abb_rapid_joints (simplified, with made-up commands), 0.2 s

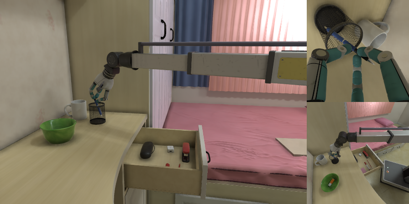R joints -23 235 235 0 -52 1, 1024 421 892, 56 24 -79, 73 29 61, 11, tips 0 -22 147, 7 3 145, -10 4 145. Torso joints 607. Camera -18 810 1147, 78 -57 -25, -58 -81 0
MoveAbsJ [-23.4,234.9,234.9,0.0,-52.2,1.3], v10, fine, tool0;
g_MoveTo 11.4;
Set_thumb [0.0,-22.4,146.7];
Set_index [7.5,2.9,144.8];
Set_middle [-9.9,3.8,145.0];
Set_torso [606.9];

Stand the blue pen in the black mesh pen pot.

MoveAbsJ [-23.4,236.0,236.0,0.0,-52.8,1.3], v30, fine, tool0;
g_MoveTo 0.0;
Set_thumb [0.0,-21.8,146.8];
Set_index [1.5,2.0,141.8];
Set_middle [-5.9,3.7,143.7];
Set_torso [608.1];
